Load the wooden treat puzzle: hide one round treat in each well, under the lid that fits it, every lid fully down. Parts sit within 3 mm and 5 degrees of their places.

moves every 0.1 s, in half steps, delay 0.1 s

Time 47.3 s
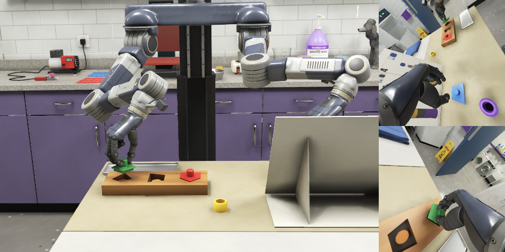C515 R452610555500600501414500450014t515534624i524562625m506563625r490543556l478542551e424583623 L594599559500600500593500537033t515477624i524429625m506429625r490460566l479461560e554551599

R501512503
hold
hold
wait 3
R494506504499502502500
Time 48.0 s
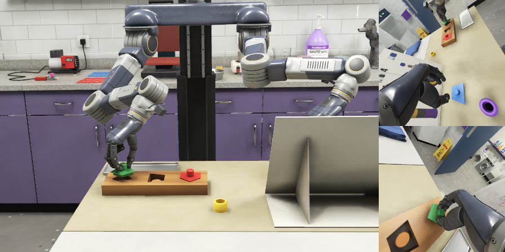C515 R452612555501600500413501450014t515534624i524562625m506563625r490543556l478542551e424584623 L594599559500600500593500537033t515477624i524429625m506429625r490460566l479461560e554551599

R491512508
R494514506
R496512505
R497514503
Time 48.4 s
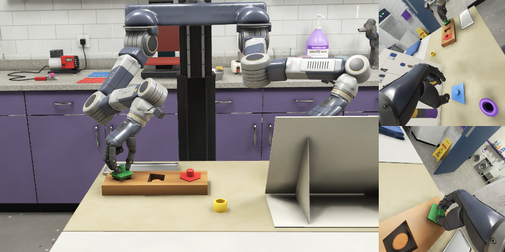C515 R451614555500600500413500451014t515534624i524562625m506563625r490543556l478542551e424585625 L594599559500600500593500537033t515477624i524429625m506429625r490460566l479461560e554551599

R499514502
R499516502
R499522502
R499530502t502521493
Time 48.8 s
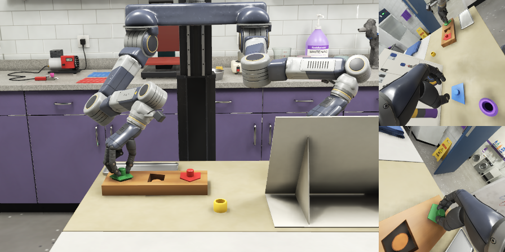C515 R451616555500600499413499451014t515533624i524562625m506562624r490543556l478542551e424586626 L594598559500600500593500537033t515477624i524429625m506429625r490460566l479461560e554551599

R499534504t502525491i498490497m499492497e501504504
R499530504t503526490m499490496
hold
hold
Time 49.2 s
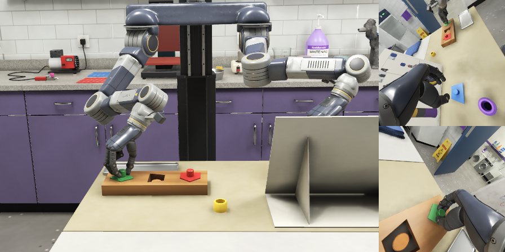C515 R451617555500600498413499451014t515533624i523562625m505562624r490543556l478542551e424586626 L594598560499600500593501537033t515477624i524429625m506429625r490460566l479461560e554551599

hold
R497514503t502518494i499492498m500493497 L497510497501502498500
R497500503t501506498i500497499m500497499 L495522496
R497486501t500499500i500501500m500501500 L493540496501504498500
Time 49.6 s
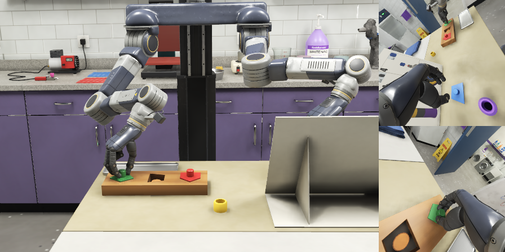C515 R451617555500600499413499451014t515533624i524562625m505562624r490543556l478542551e424586626 L594600559500600500593500537033t515477624i524429625m506429625r490460566l479461560e554551599

R499468504t500498500i500502500m500502500 L494554498500506500500
R498434506500496500500t500498500i499504500m500504500 L497558501498506499500
R493410508500488500500t500497500i500505500m500505500e480464478 L501552504498504499500
R478400516500476500500t500493500i500506500m500506500r500500503l501498503e461462491 L499536502
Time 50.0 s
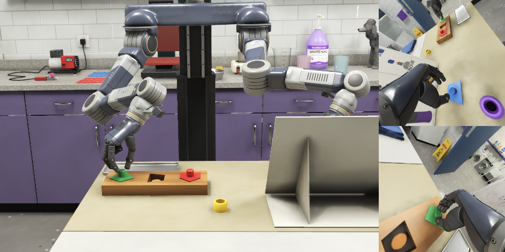C515 R450608556500600500414500449020t515530624i523565625m505565625r490543556l478542551e421581623 L593612558501600500594499533033t515477624i524429625m506429625r490460566l479461560e555558601

R458402526500466500500t500493500i500505500m501505500r500499504l500499503e446466511 L499520502500502500500
R433420541500460500500r500498507l501498506 L497508501
R417444552500456500500l500500504
R406468559500456500500r500500503l500500502
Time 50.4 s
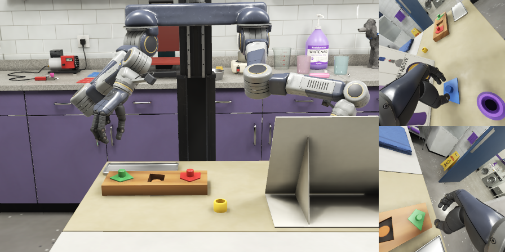C515 R439589562500600500431500428032t515523624i523571625m506571625r490541562l478540555e408577632 L593617558501600500595499532033t515477624i524429625m506429625r490460566l479461560e556560602

R401486562502456501500r500500502l500500502e450514618
R402496560502458501500r500500502e465516621 L501500503
R407502557500462500500e483518613
R422506550500470500500l501500501
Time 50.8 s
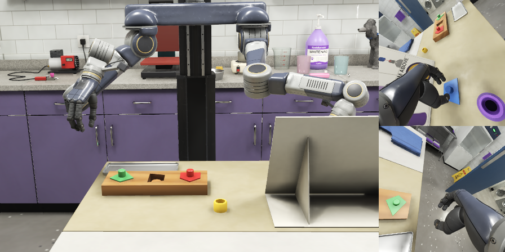C515 R417586575500600500457500409033t515523624i523571625m506571625r490541565l478540558e400581659 L593617558501600500595499532033t515477624i524429625m506429625r490460566l479461560e556560602

R438508540500476500500r500499501
R459512526500484500500
R478512516500492500500l500499501
R491506508
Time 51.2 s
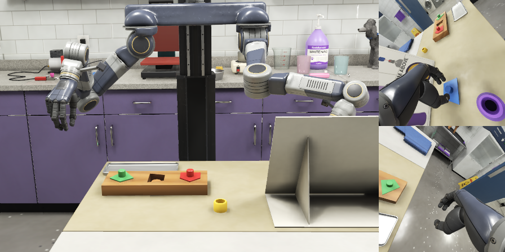C515 R405588582500600500472500404033t515523624i523571625m506571625r490540566l479540559e401584669 L593617558501600500595499532033t515477624i524429625m506429625r490460566l479461560e556560602

hold
hold
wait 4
R503500503
hold
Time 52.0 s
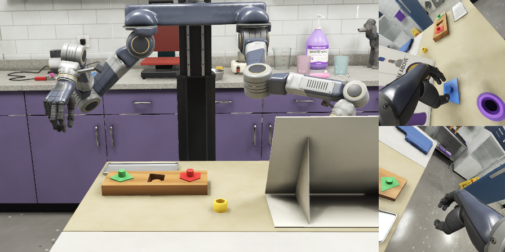C515 R405589583500600500473500404033t515523624i523571625m506571625r490540566l478539560e401584669 L593617558501600500595499532033t515477624i524429625m506429625r490460566l479461560e556560602

hold
hold
L501508503
L501518503
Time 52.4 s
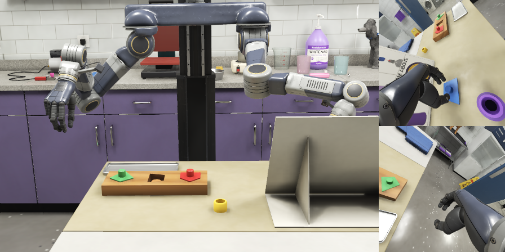C515 R405589583500600500473500404033t515523624i523571625m506571625r490540566l478539560e401584669 L593617558501600500595499532033t515477624i524429625m506429625r490460566l479461560e556560602

L501526503e504504501
L501528503
L501522503
L501514503
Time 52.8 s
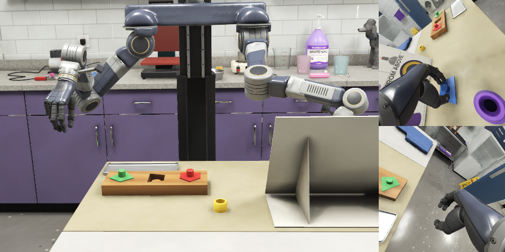C515 R405589583500600500473500404033t515523624i523571625m506571625r490540566l478539560e401584669 L593623558501600500595499532033t515477624i524429625m506429625r490460566l479461560e557562602

hold
hold
Lt500496500i500503500m500503500
Lt500490500i500510500m500510500
Lt501490498i499505499m500504499r500500499l500500499
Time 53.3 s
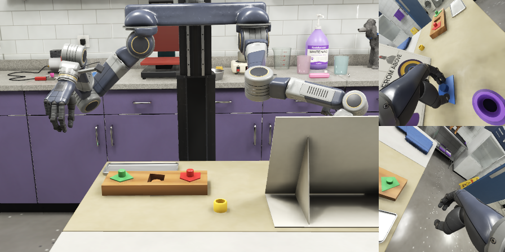C515 R405589583500600500473500404033t515523624i523571625m506571625r490540566l478539560e401584669 L593624558501600500595499532030t515475624i524430625m506431625r490460566l479461560e557562602

Lt502475492i498512497m500511496r500500497l501500497
Lt504462482i497519493m499518492
Lt505463481i497522492m499519492r500500497l501500497
Li497522491m499518491r500500497l501500497
